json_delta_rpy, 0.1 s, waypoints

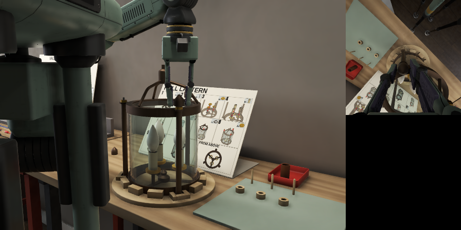R 392 -268 272, 0 0 -100, -18 98 0, 31. Base. Camera -378 -348 367, 98 12 -18, 12 -99 0

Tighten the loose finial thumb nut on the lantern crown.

{"arm": {"position": {"x": -0.5, "y": 0.0, "z": 0.0}, "rotation": {"roll": -0.3, "pitch": -0.4, "yaw": 41.3}}, "base": {"forward": -0.2, "left": -0.1, "turn_left": 0.0}}
